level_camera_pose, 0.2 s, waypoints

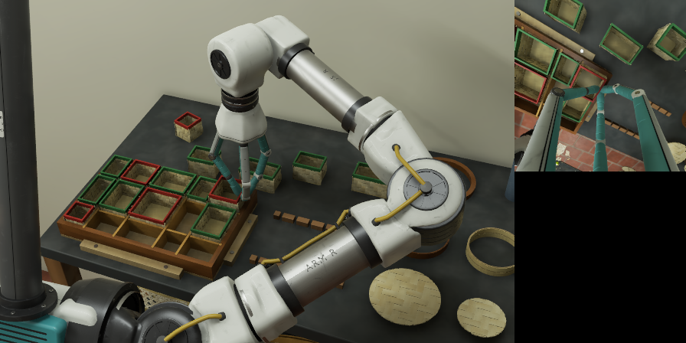R -60 859 920, -3 100 2, 92 3 -39, 0, tips 0 -8 199, 4 3 199, -4 3 199. Base. Camera 920, -3 66 75, 100 4 0
R485715480497600502592503461000t500500500i500500500m500500500 B500500500

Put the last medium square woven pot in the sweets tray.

R485718480497600502592503461009t500513495i484490492m516490493
